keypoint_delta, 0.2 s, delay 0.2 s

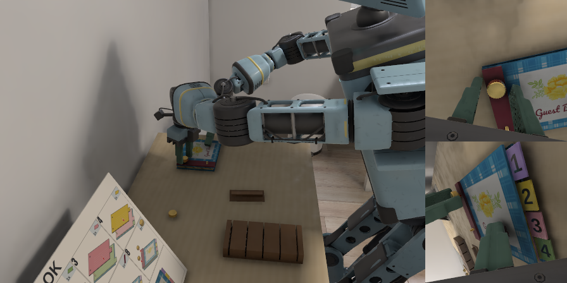R -28 709 1168, -27 56 -78, 17 83 54, 0. L -102 697 1064, -5 100 3, 57 1 82, 36. Base. Camera 1537, -1 52 86, 100 2 0

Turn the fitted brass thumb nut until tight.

R500503500501502501501502501 L493500503513499495513500495 B500500500
